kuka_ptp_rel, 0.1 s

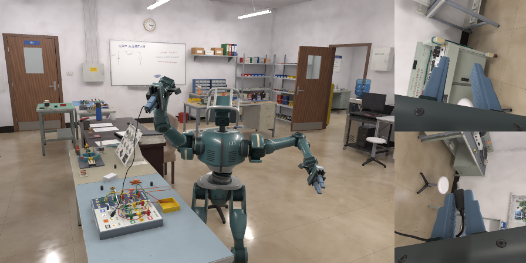R joints 128 23 -70 40 -124 80 -71, 650 -317 654, 89 -21 -41, 42 -2 91, 12. L joints 77 122 -87 126 -111 11 124, 398 503 233, 94 0 -35, -34 -20 -92, 30. Torso joints 354. Base. Camera 1821 -38 846, -97 -6 -23, -7 100 2

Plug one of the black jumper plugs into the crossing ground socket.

R: GRIP(0.0)
